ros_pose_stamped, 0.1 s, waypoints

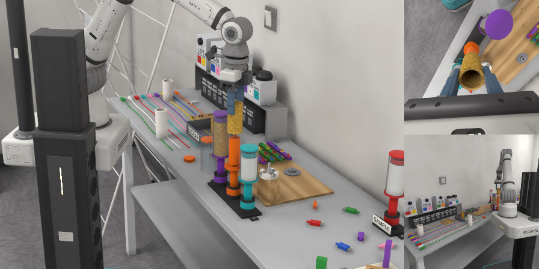R -133 -511 292, 1 0 -100, 94 -35 0, 42. Base. Camera -1940 -694 919, 92 14 -36, 15 -99 0
pose: {position: {x: -0.1332, y: -0.5112, z: 0.2924}, orientation: {x: 0.822, y: 0.570, z: 0.003, w: 0.000}}
gripper: {position: 0.0421}
base: {forward: 0.0000, left: 0.0000, turn_left: 0.000}

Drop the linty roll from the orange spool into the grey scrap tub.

pose: {position: {x: -0.1312, y: -0.5108, z: 0.3032}, orientation: {x: 0.825, y: 0.565, z: 0.002, w: 0.003}}
gripper: {position: 0.0410}
base: {forward: -0.0003, left: 0.0000, turn_left: 0.000}
